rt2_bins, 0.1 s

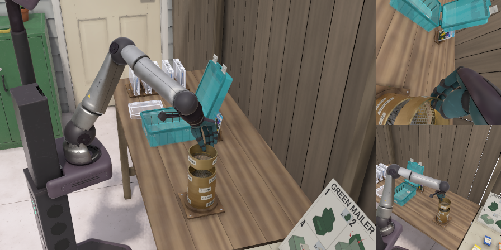R 407 -328 217, 12 -32 -94, 68 71 -16, 0, tips 15 39 124, 22 51 125, 4 51 126, -13 47 122, -27 49 110. Base. Camera -308 -1398 1117, 44 72 -53, 86 -51 0

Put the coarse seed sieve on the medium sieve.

0 128 128 128 128 128 128 255 128 128 128 128 130 129 128 128 128 128 127 127 128 128 128 128 128 128
